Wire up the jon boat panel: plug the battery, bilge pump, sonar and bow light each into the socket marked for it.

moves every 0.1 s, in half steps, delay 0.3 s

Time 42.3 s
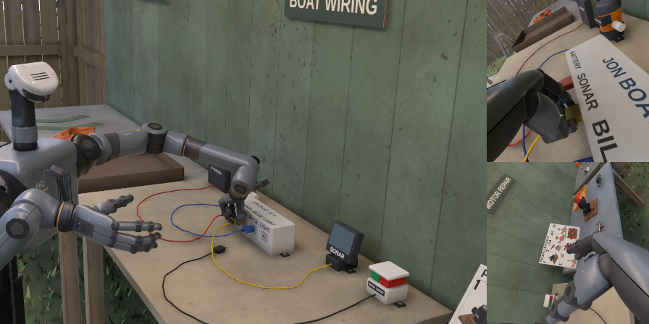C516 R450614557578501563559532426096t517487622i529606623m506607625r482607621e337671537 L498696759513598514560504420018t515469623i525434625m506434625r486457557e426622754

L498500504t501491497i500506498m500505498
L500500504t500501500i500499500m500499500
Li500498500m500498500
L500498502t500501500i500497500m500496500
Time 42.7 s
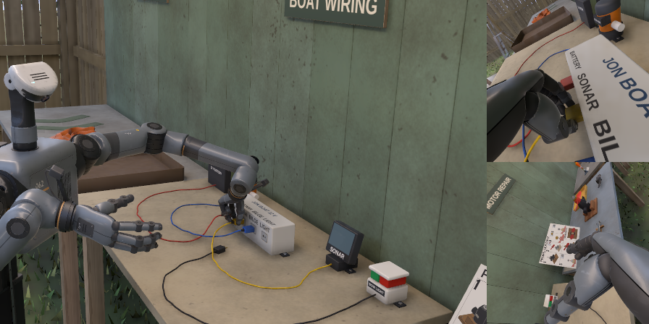C516 R450614557578501563559532426096t517487622i529606623m506607625r482607621e338671537 L498696759513598514559503420019t515470623i525434625m506435625r486457557e426622754

L496490500i500497500m500496500
L491476491500498500500t500504500i501495500m500494500r500501502
R496500500 L485464474504494496500t501510500i501491500m500491500r500501505
L477458453507492491500t502516500i501487500m500487500r500501505
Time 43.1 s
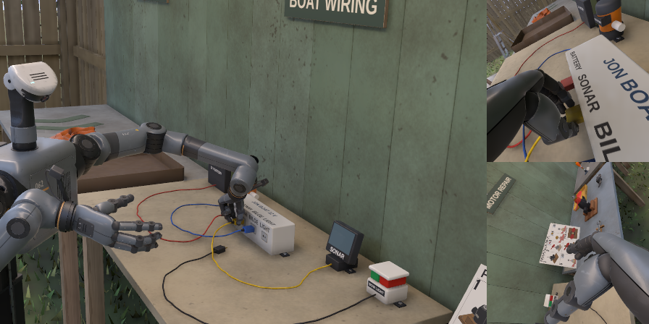C516 R451614558577501563560532426096t517487622i529606623m506607625r482607621e338671537 L497694760513598514560503420027t515474623i526431625m506431625r486457557e425622755

R496500496 L471464427509488487500t501512501i501491500r500501505
L467474408510484485500r500501505
L469494396510484485500r500501505
R502500500e500500502 L473510395511484487500e537510472
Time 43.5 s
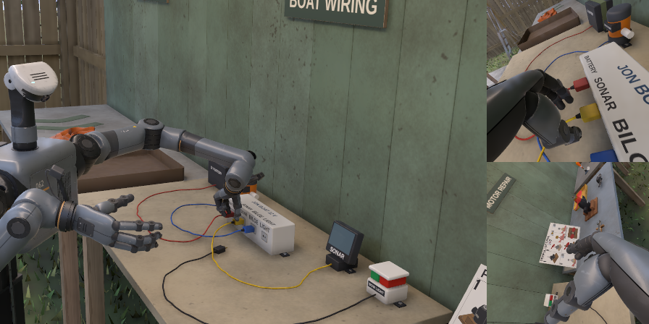C516 R450614558577501563560532427096t517487622i529606623m506607625r482607621e338671537 L492686748519596520566503425053t516488624i527419625m506419625r487459562e424619756

Re498496504 L476524397511484487500e548504461
L480532403510484485500e551504453
L482536424510484485500e545506454
L485536446509484487500e539504458
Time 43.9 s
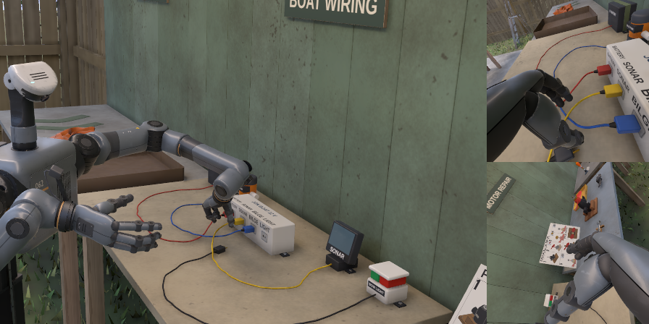C516 R450614557577501563560532426096t517487622i529606623m506607625r482607621e337671537 L486689726527591531574501433054t516489624i527418625m506418625r487460567e431620750

L491532469507486489500e525506470
L497524486505490492500e516506480
R500498502 L498512496502496496500
hold
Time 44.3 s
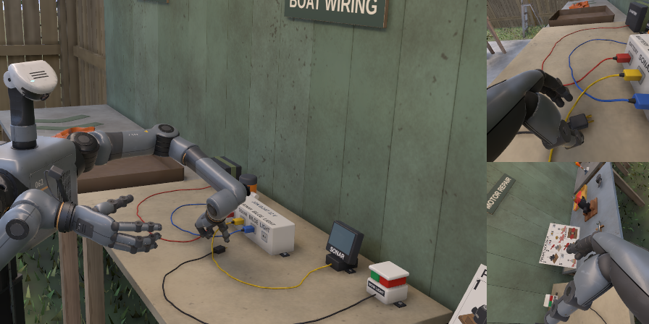C516 R450615557577501563560532426096t517487622i529606623m506607625r482607621e337671537 L484696716532586540581497441054t516489624i527418625m506418625r487460567e439621741

hold
L500500500
L502500502498500502500t501497500i500502500m500503500
L509500515489500507500t501495500i500505500m500506500e495488508
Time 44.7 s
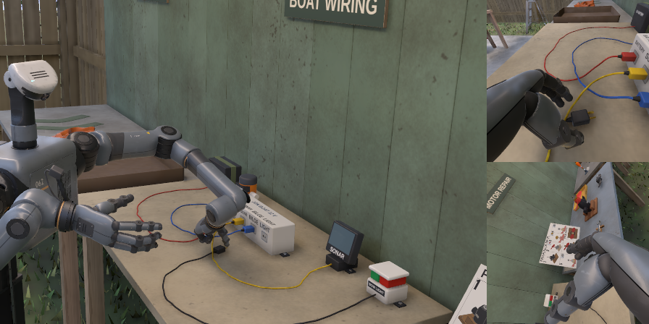C516 R450614557577501563560532426096t517487622i529606623m506607625r482607621e337671537 L483696716533585541582497442054t516489624i527418625m506418625r487460567e439622740

L515500532481502512500e488476515
L519506546476502516500t500496500i500505500m500504500
L521516550476502518500t500497499i500503499m500502499
L518528542476502518500t500489498i500506499m500506498r500500498
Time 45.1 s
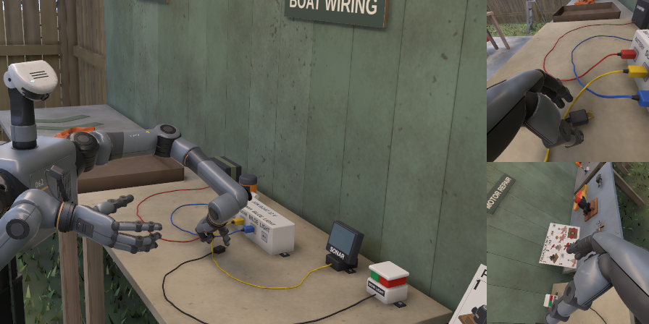C516 R450615557577501563560532426096t517487622i529606623m506607625r482607621e337671537 L485697719528589535581497442046t517485624i526422625m506422625r487460567e438619742

L513534528476502516500t500499500i500501500m500501500r500500501
L507530513483502512500t500501500i500499500r500500501
L502522502489500507500r500500501
L493512491
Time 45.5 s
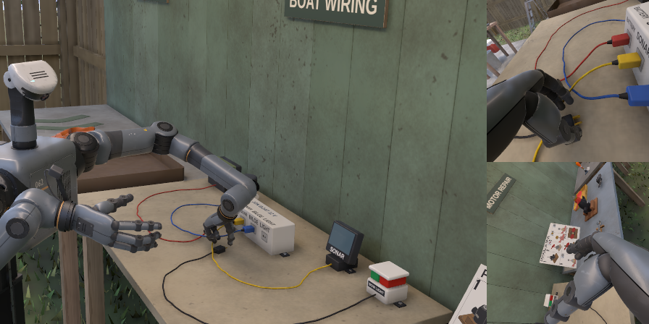C516 R450614558577501563560532426096t517487622i529606623m506607625r482607621e337671537 L489703727515597516581497442036t517479623i526427625m506427624r487460566e436620745

L482504482
L478502476m500499500
L478504476
L482504480
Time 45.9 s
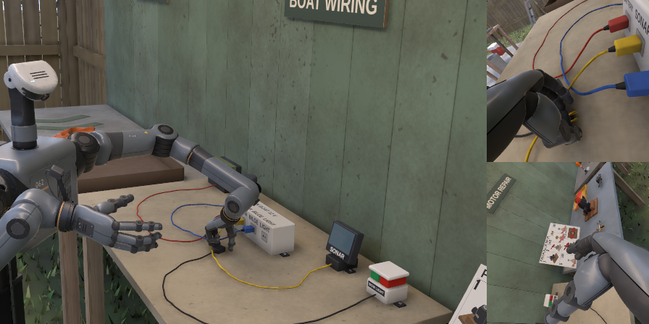C516 R450614557577501563560532426096t517487622i529606623m506607625r482607621e337671537 L487705726513598513581497442040t517482623i526425624m506425625r487460567e436622745

L487504487
L495504493
Lm500497501
L500502498
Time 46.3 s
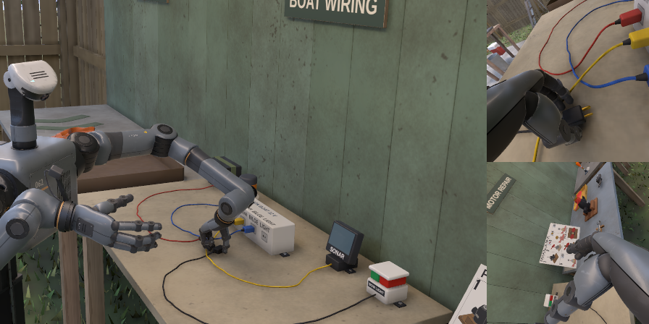C516 R450614557577501563560532426096t517487622i529606623m506607625r482607621e337671537 L483706722513598514581497442040t517482623i526425624m506426624r487460567e435622745

hold
Lt500497500i500502500m500501501
Lt500495500i500504500m500504501
hold
Lt500496500i500504500m500505500
Lt500497500i500504500m500505500
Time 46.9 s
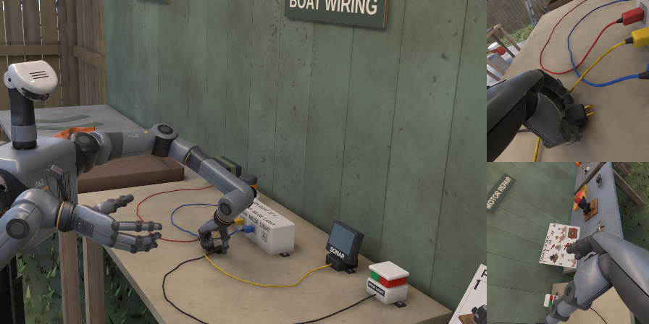C516 R450614557577501563560532426096t517487622i529606623m506607625r482607621e337671537 L483706721513598514581497442039t517481623i526426624m506426624r487460567e436622745

Lt500497500i500504500m500505500
Lt500497500i500504500m500505500
Lt500497500i500504500m500505500
Lt500496500i500504500m500505500
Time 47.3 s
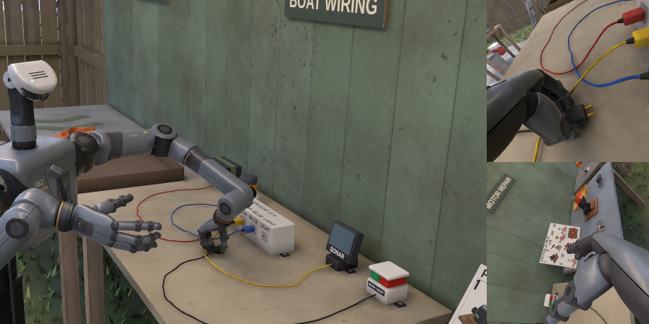C516 R450614557577501563560532426096t517487622i529606623m506607625r482607621e337671537 L483706721513598513581497442029t517476623i526431624m506431624r487460567e435622745

Lt500501500i500504500m500499500
Lt500494499m500503499
Lt502478494i499510497m500510496r500500498
Lt504464486i499517494m500517493r500500497
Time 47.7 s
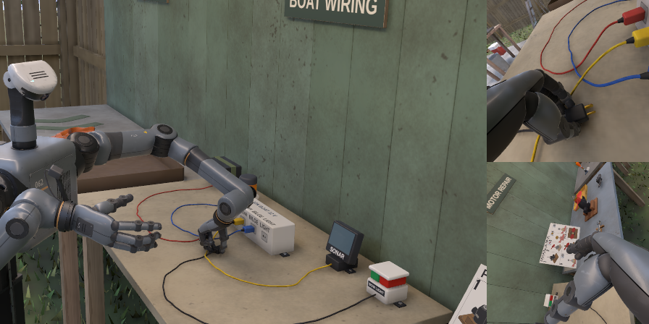C516 R450614557577501563560532426096t517487622i529606623m506607625r482607621e337671537 L483706721513598513581497442024t517475624i525435625m506435625r487460567e435622745

Lt505461483i498519493m500519492
L500500500r500500497
L502490500i498520492r500500497
L504476500500502500500t505462483m500520491
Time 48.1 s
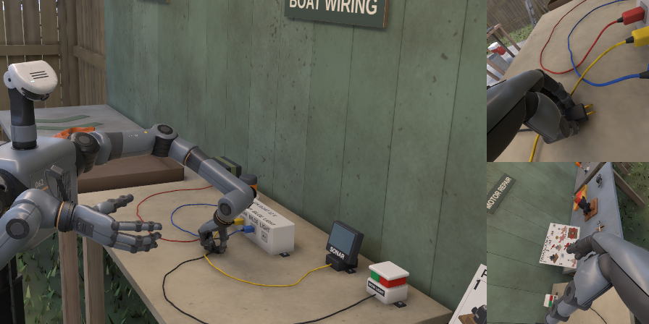C516 R450614557577501563560532426096t517487622i529606623m506607625r482607621e337671537 L483706721513598513581497442019t516472623i525436625m506435624r487460564e436622745

L508456501500508500500t505468487i499518494m500518492r500500497
L516442500502514502500t504472490i499516495m500516494
L539434496502518502500m500516493r500500497
L563438494502522502500r500499497
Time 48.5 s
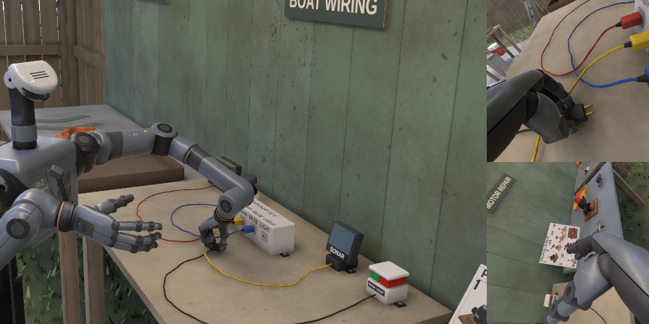C516 R450614557577501563560532426096t517487622i529606623m506607625r482607621e337671537 L484701721513598513580497440019t515471623i525435625m506435625r487460561e435619746

L581466498504522502500
L586496501504522502500t505470488i499517494m500517492
L572520505504524502500t506466486i498519493m500519491r500499499
L549532509504524500500t506463484i498521492m500521490
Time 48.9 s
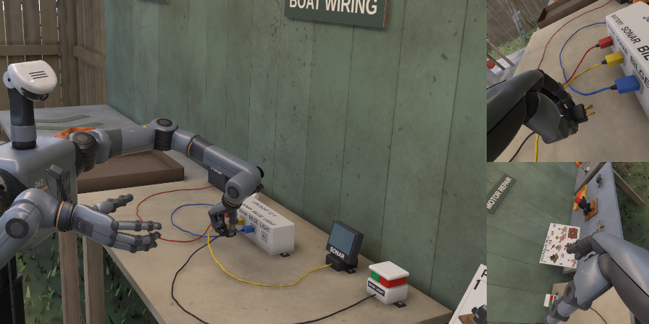C516 R450614557577501563560532426096t517487622i529606623m506607625r482607621e337671537 L496689720513598512570499428019t515471623i525435625m506435625r487459558e439616741

L529530509502520500500t507462483i498522492r500499499
L513520507502514500500
L506510505t507464484i498520492
L502504500500502498500t506471489i499517494m500517492
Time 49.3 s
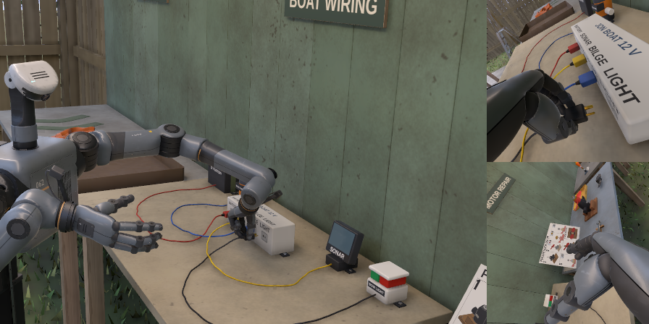C516 R450614557577501563560532426096t517487622i529606623m506607625r482607621e337671537 L508694721513598512557502418019t514471623i525436625m506435625r487458557e444619734

L500502500t505472490i499516495m500516493
hold
Lt505472490
hold
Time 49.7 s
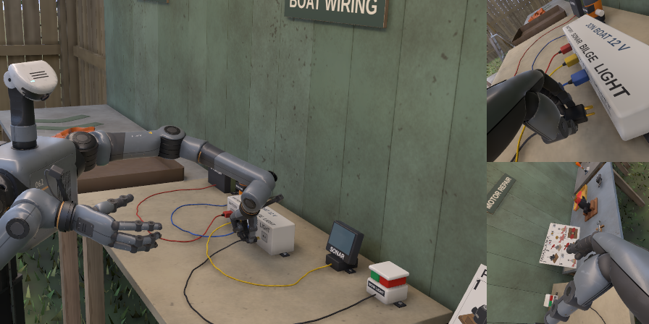C516 R450614557577501563560532426096t517487622i529606623m506607625r482607621e337671537 L509696722514598512555502416019t515471623i525435625m506435625r486457556e444620734

L504500502500496500500
L512498503500488502500
L516498504502482502500
L516500506502480502500
L514500505502486502500t506470489i499517494m500517493
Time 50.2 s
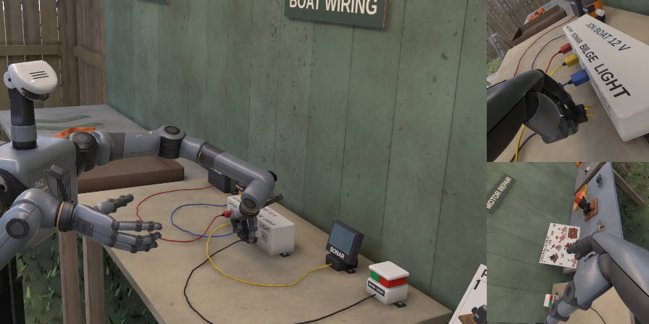C516 R450614557577501563560532426096t517487622i529606623m506607625r482607621e337671537 L510695722513598513558503419019t515471623i525435625m506435625r486457556e445621732

L510500505500494500500
L506498505t505471489
L506498503500500500500t505472490i499516494m500516493
L508500503
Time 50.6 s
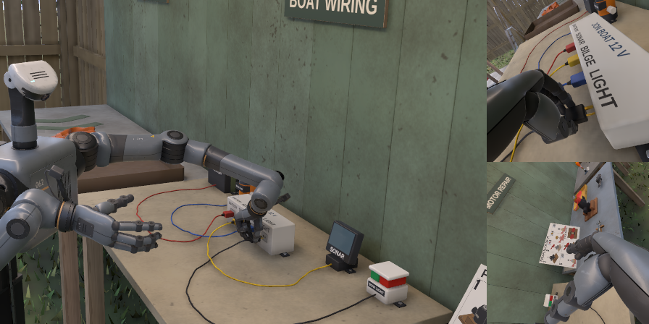C516 R450614557577501563560532426096t517487622i529606623m506607625r482607621e337671537 L513695723511598515566504425019t515471623i525435625m506435626r486457556e447623727

L510500503
L512500501
L518500502t505470489i499517494m500517492
L524500504t506467486i498520493m500519491
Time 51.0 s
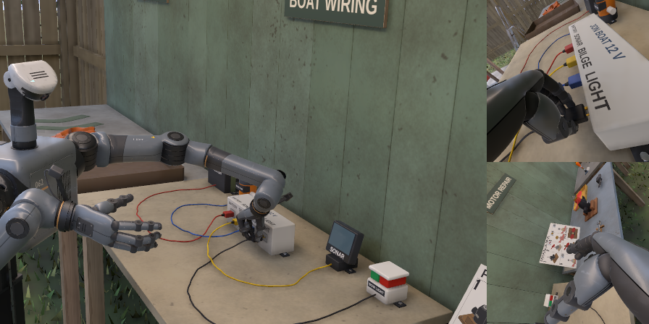C516 R450614557577501563560532426096t517487622i529606623m506607625r482607621e337671537 L514695724510598515566504425019t515471623i525435625m506435626r486457556e448623726

L528500505t506464484i498522492m500521490
L532502505t507463483i498523491m500523489
L536502506m500523489
L538502504
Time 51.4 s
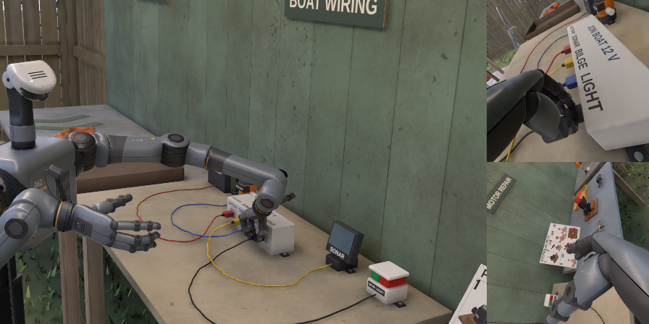C516 R449614557577501563560532426096t517487622i529606623m506607625r482607621e337671537 L516695724510598515566505425019t515470623i525434625m506434626r486457556e449624722

R514504501
hold
hold
hold
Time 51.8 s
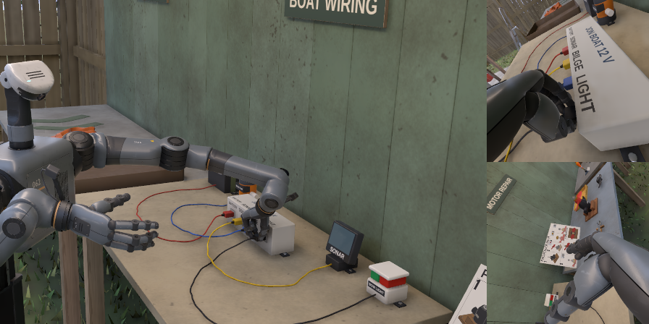C516 R449614557577501563560532427096t517487622i529606623m506607625r482607621e337671537 L518695725508598515567506426018t513467622i525432626m506432626r486457556e450626718

L510502503
L494502503
L492502503
R504500502 L494500503
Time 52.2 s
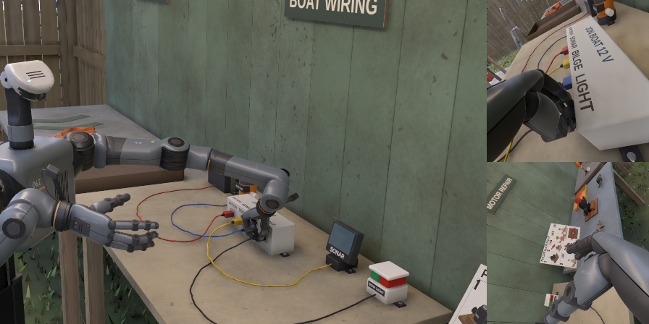C516 R448614557577501563560532427096t517487622i529606623m506607625r482607621e337671537 L518695725509598516567506426018t513466622i525432626m506432626r486457556e450625719

hold
R498498502 L496500502t506467485i498522492m500522490
R500500502 Lt506466484i498522492
L496500502t506464482i498523491m500522489
